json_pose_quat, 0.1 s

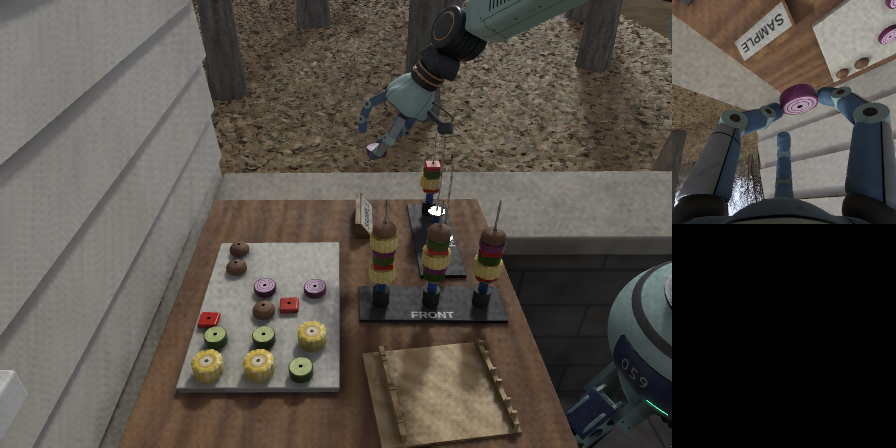R 293 -518 212, 42 -33 -85, 91 10 41, 47, tips 0 -9 146, 40 24 147, -33 19 147. Base. Camera 724 314 656, -31 -76 -57, -92 38 -1
{"arm": {"position": [0.293, -0.518, 0.212], "rotation": [0.276, 0.671, 0.687, 0.032], "gripper": 0.047, "thumb": [0.000, -0.009, 0.146], "index": [0.040, 0.024, 0.147], "middle": [-0.033, 0.019, 0.147]}, "base": [0.000, 0.000, 0.000]}

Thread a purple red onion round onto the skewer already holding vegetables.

{"arm": {"position": [0.238, -0.522, 0.239], "rotation": [0.275, 0.691, 0.668, 0.019], "gripper": 0.043, "thumb": [0.000, -0.008, 0.146], "index": [0.037, 0.022, 0.147]}}
